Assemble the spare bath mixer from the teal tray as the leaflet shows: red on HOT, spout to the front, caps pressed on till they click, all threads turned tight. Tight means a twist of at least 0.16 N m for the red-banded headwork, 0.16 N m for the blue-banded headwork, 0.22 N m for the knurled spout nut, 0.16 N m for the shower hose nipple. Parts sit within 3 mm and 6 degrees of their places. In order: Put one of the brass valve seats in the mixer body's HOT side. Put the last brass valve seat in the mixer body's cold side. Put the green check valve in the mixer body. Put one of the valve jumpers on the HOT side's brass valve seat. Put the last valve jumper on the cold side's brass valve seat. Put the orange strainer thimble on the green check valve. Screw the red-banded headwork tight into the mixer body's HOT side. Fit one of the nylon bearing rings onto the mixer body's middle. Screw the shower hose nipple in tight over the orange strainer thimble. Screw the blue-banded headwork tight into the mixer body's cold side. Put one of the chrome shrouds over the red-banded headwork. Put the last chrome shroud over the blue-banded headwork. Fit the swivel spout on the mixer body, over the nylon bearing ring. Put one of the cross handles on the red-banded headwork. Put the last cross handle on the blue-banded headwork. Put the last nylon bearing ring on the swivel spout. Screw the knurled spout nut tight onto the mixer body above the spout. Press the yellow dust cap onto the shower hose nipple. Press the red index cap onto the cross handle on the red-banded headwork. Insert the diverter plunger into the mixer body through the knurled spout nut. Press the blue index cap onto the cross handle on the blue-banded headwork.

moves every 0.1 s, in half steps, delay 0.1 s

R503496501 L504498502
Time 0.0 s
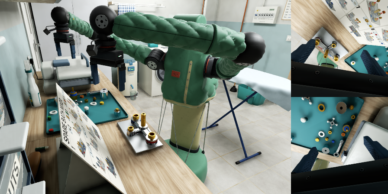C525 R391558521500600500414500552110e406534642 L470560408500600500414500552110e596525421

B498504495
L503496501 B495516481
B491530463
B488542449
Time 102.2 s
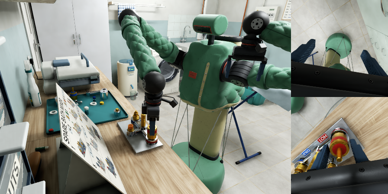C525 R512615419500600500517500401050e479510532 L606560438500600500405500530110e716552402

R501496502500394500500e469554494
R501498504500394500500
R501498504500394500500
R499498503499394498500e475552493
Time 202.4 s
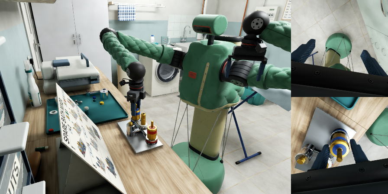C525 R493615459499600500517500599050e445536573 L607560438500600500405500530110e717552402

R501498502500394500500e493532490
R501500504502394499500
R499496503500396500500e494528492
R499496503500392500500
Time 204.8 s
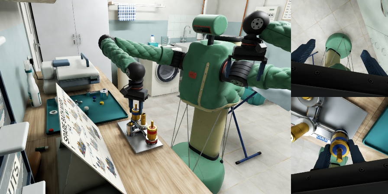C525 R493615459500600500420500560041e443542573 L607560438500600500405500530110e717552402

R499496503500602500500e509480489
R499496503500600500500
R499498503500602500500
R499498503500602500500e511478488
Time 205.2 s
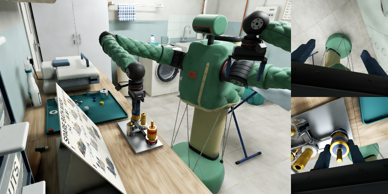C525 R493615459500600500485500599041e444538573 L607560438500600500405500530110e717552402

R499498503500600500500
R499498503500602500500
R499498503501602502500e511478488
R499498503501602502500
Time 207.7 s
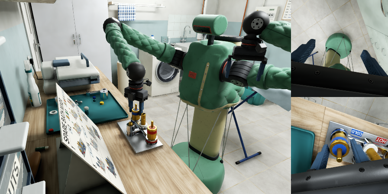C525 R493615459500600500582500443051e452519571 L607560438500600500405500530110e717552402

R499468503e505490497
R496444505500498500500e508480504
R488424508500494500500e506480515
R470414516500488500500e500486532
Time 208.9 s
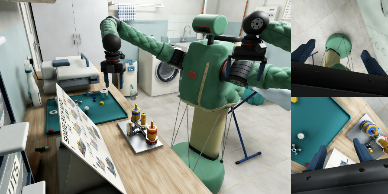C525 R461584472500600500599500486064e447519599 L607560438500600500405500530110e717552402

R409492541500464500500e483532531
R410498543500462500500e484532530
R412502542498464501500e487532526
R409504541498464501500e487532524
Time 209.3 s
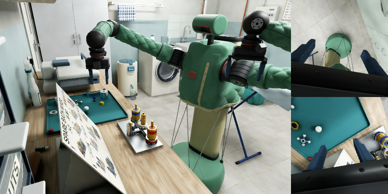C525 R441584481500600500599500514064e444525609 L606560438500600500405500530110e717552402

R409508541501464502500e488532518
R409510541501464502500e489530512
R409514541500464500500
R409516541500462500500
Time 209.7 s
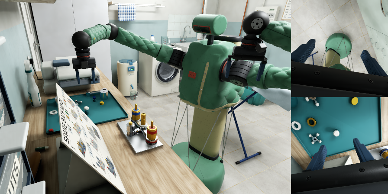C525 R421586489500600500592500540064e442531615 L606560438500600500405500530110e717553402

R412522542500464500500
R412524542498464501500e491530504
R412528542499464503500e491528501
R409534541499464503500e489532495
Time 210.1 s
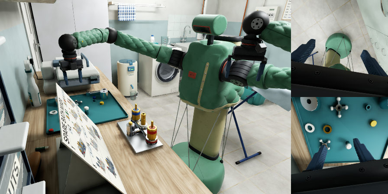C525 R401591497500600500577500564064e440538619 L606560438500600500405500530110e717553402

R411540540500464500500e489536491
R419548537500466500500e489538488
R426556534501470502500e490538485
R449554525499478503500e490530482
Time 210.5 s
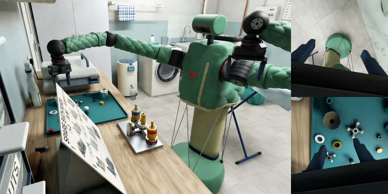C525 R382601505501600500558500582064e438545619 L606560438500600500405500530110e717553402

R467550518498486501500
R484534509498492501500
R495522503
R501510502
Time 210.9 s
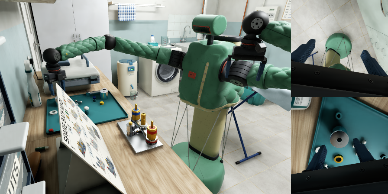C525 R375611508500600500549500587064e437549619 L606560438500600500405500530110e717553402

hold
R501496502
hold
hold
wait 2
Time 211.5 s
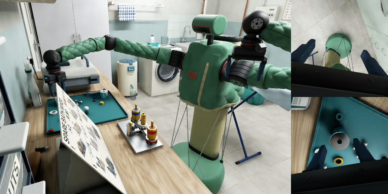C525 R375612508500600500549500587064e437549619 L606560438500600500405500530110e717553402

R503496501
hold
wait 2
R501510502
R501524502
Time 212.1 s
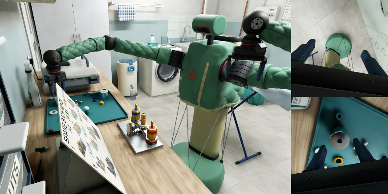C525 R375612508500600500549501587064e437549619 L606560438500600500405500530110e717553402

R502534503
R502536503
R501530502
R501518502
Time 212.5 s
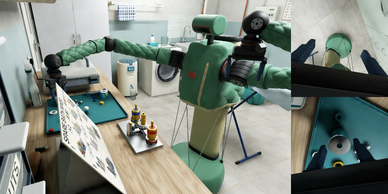C525 R375620508500600500549500587064e436553619 L606560438500600500405500530110e717553402

R501504502500500500500
hold
R501496502500500500460
R501496502500500500460
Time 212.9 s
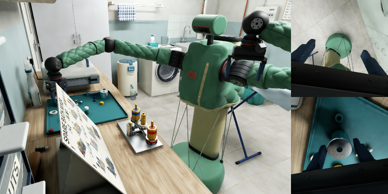C525 R375622508500600500550500587064e436553619 L606560438500600500405500530110e717553402

R501498502500500500460
R501498502500500500460
R501498502500500500490
R501498502500500500490
R501498502500500500490
hold
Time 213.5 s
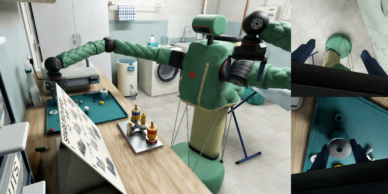C525 R375622508500600500550500587051e436553619 L606560438500600500405500530110e717553402

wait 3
R503484501
R508470497
R525448487500496500500
R543434475500490500500e504472478
R561432462500488500500e505466472
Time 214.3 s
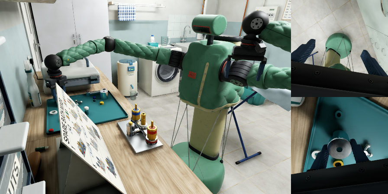C525 R379614506500600500548500588051e437549618 L606560438500600500405500530110e717553402

R575438453500486500500
R581446449500484500500
R583452447500484500500
R584456446500482500500
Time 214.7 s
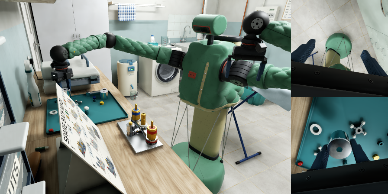C525 R395602495499600500537500593051e438543614 L606560438500600500405500530110e717553402

R589460446499482498500e504476453
R589462446499482498500
R588462444500482500500
R588468444500482500500
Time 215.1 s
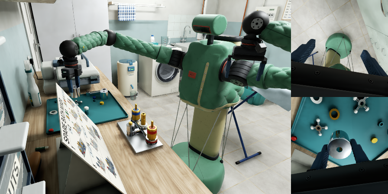C525 R414594483500600500524500597051e439537606 L606560438500600500405500530110e717552402

R588472444499482498500e508482441
R587474447499484498500e510480437
R587472447500484500500e510484434
R589474446500482500500e511488432
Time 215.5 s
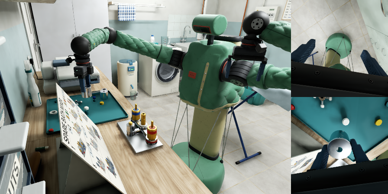C525 R434588470500600500512500599051e442532595 L606560437500600500405500530110e717552402

R588478444500482500500e513488430
R588480444499482498500e516488428
R589480446499482498500
R589482446500482500500
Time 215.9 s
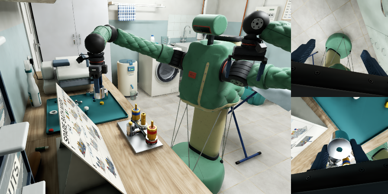C525 R453584457500600500498500600051e445528582 L607560437500600500405500530110e717553402

R592484443500482500500
R592486443500482500500e525492420
R589488446499482498500e527490420
R592488443499480498500e531494418
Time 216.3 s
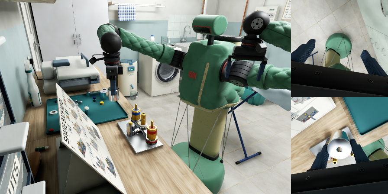C525 R473582444500600501484499599051e451525567 L607560437500600500405500530110e717552402

R589494443498482501500e532502417
R591500442498482501500e534506413
R589502443500482500500e537506413
R589510446499482498500e538510415
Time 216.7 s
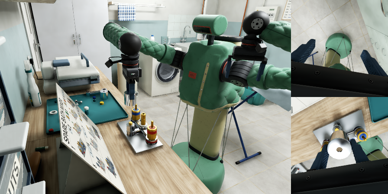C525 R493581431500600500470500595051e458524551 L607560437500600500405500530110e717552402

R584518449499482498500
R572530457500486500500
R553542468498490501500
R530550484497494499500
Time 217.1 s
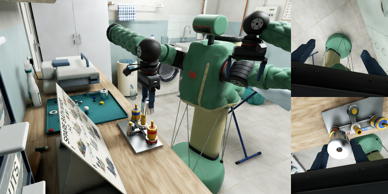C525 R510587420500600501459499591051e464527538 L607560437500600500405500530110e716552402

R510548498
R499538503
R499524503500500500500
R502508503
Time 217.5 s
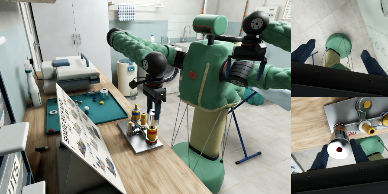C525 R512597419500600500458500591051e463532536 L606560438500600500405500530110e716552402

R502500503
hold
hold
hold
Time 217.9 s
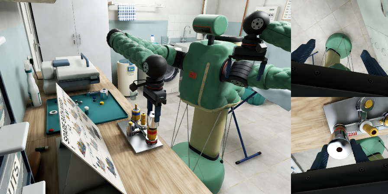C525 R512598419500600500458500591051e463532536 L607560438500600500405500530110e717552402

hold
R498496504e506502488
hold
hold
R501496504
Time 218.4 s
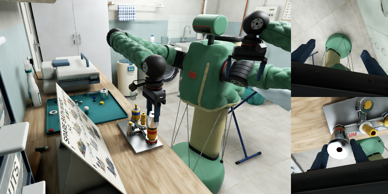C525 R512598419500600500458500591051e463532536 L607560438500600500405500530110e717552402

hold
hold
R499504503
R499514503
R499518503
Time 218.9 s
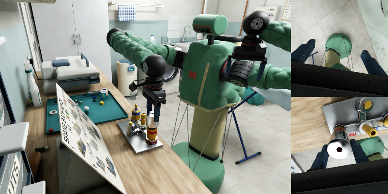C525 R512599419500600500458500591051e463532536 L607560438500600500405500530110e717552402

R499518503
R499518503
R501516504
R501516504
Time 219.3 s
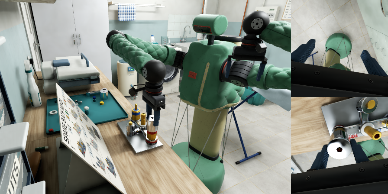C525 R512604419500600500458500591051e462535535 L606560437500600500405500530110e717552402

R499514503
R499508503
hold
hold
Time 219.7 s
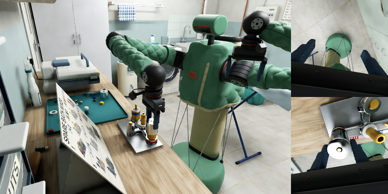C525 R512607419500600500458500591051e462536535 L607560438500600500405500530110e717552402

hold
R501504502
R501516502
R499524503
R499522503
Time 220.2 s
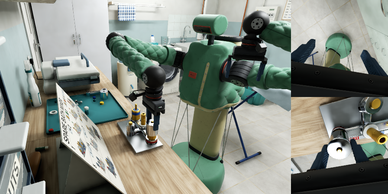C525 R512610419500600500458500591051e462538534 L607560438500600500405500530110e717552402

R501516504
R501508504
hold
R499498503500500500510
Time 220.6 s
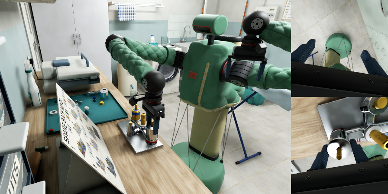C525 R512614419500600500458500591051e461540534 L607560438500600500405500530110e717552402

hold
hold
hold
hold
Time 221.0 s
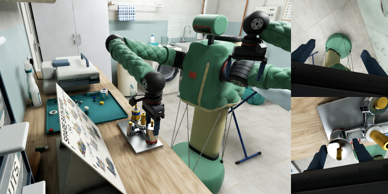C525 R512614419500600500458500591061e461540534 L607560437500600500405500530110e717552402

hold
R501484504
R501468504e508488494
R495444511
R488424521
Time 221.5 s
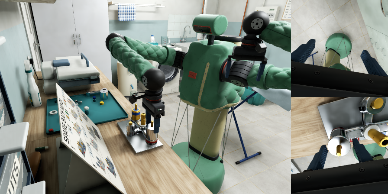C525 R512608420500600500458500591061e462536536 L606560437500600500405500530110e717552402

R475418542
R463422559500500500503
R455436575e474476567
R451448583e471480574
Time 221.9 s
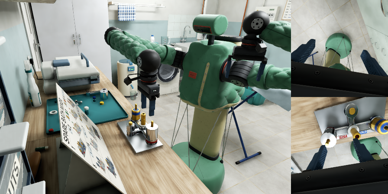C525 R504592431500600500458500591064e457529549 L606560438500600500405500530110e716552402

R447460588e467490579
R445468589e467498582
R445478592e469504582
R443484593e470508587
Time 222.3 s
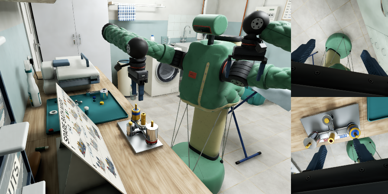C525 R492586450500600500458500591064e449526570 L607560438500600500405500530110e717552402

R443488593e473512584
R441492594e476516588
R443498593e478520588
R443500593e480524587
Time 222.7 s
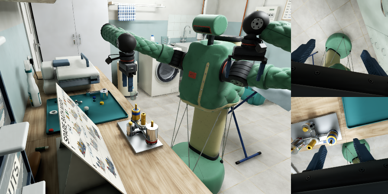C525 R480584469500600500458500591064e444528591 L606560438500600500405500530110e717552402

R441504594e484524589
R445508592e488524588
R445510592e491528589
R443512593e494532589
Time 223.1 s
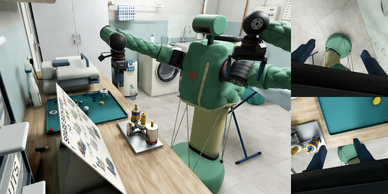C525 R467586489500600500458500591064e441533613 L607560438500600500405500530110e717552402

R443516593e497534587
R442520592e500536588
R443524590e503538585
R445528589e507540580
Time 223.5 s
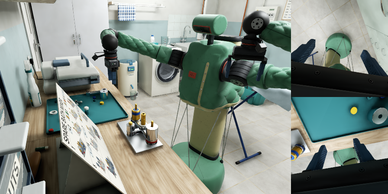C525 R454591508500600500458500591064e441541634 L606560438500600500405500530110e717552402

R445534589e510542581
R450538586e512542577
R453544579e513540569
R457552571e513542557
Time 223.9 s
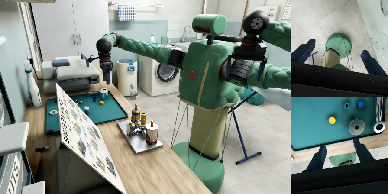C525 R443600527500600500458500591064e444550653 L606560438500600500405500530110e717553402

R467554554e510536542
R479550536e505526525
R491536518
R497524507
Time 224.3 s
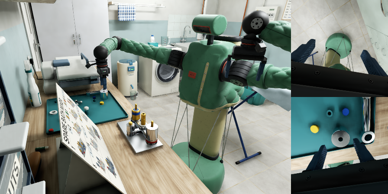C525 R437611535500600500458500591064e446556661 L606560438500600500405500530110e717552402

R501510502
hold
hold
hold
hold
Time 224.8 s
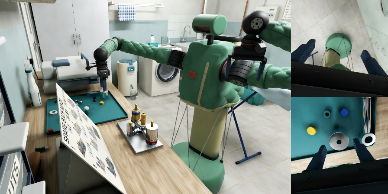C525 R437612535500600500458500591064e446557661 L606560438500600500405500530110e717552402

hold
R502496499
hold
R503498501
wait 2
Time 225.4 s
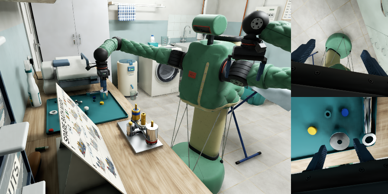C525 R437612535500600500458500591064e446557661 L606560438500600500405500530110e717552402

R501508502
R501522502
R501534502
R501536502
